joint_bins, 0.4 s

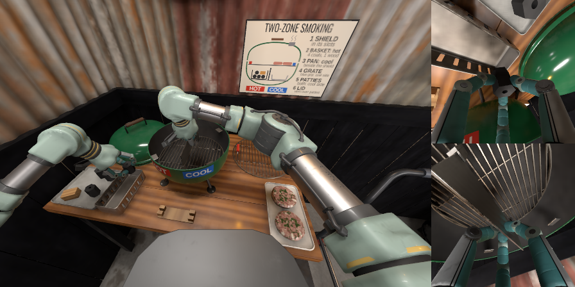R joints 89 -6 -79 74 100 -120 95, 589 109 189, 45 -3 -89, 83 38 40, 0, tips 0 -6 145, 8 5 146, -5 3 145. L joints 40 61 -26 108 106 -105 -63, 511 375 105, 37 -21 -91, 59 80 6, 29, tips 0 22 146, 20 -12 146, -20 -12 146. Torso joints 268. Base. Head 0 40. Camera 112 3 571, 76 0 -65, 0 -100 0

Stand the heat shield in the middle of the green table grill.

119 127 127 121 121 135 119 47 128 128 128 128 128 128 128 128 128 128 128 128 128 128 128 128 25 128 128 128 128 128 128 128 128 128 128 128 128 128 128 128
